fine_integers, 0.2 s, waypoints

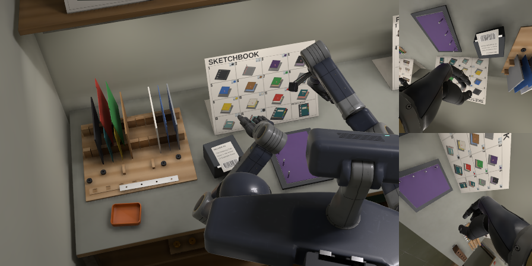R 621 19 290, -10 -65 -75, 73 47 -50, 9, tips 15 30 124, 15 64 126, 6 44 74, -10 40 66, -21 39 60. L 496 279 268, 69 71 -14, -29 45 85, 12, tips 15 -34 124, 24 -60 126, 7 -61 125, -10 -41 66, -21 -39 60. Base. Camera -494 141 1422, 61 18 -77, 23 -97 -4
62127,1890,28960,11480,25254,-10007,912,1489,2956,12417,1524,6358,12554,640,4379,7411,-962,4002,6617,-2127,3934,5960,49582,27904,26809,2190,18982,13071,1172,1535,-3364,12419,2367,-6020,12556,682,-6052,12469,-974,-4063,6649,-2141,-3917,5981,0,0,0

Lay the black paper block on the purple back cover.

62119,1881,28960,11478,25249,-10014,910,1489,2993,12424,1553,6366,12572,636,4368,7407,-964,4003,6575,-2109,3935,5967,48696,32917,28155,1487,19318,12406,1180,1577,-3361,12419,2363,-6014,12557,680,-6059,12467,-976,-4066,6662,-2127,-3923,5976,7,-15,0
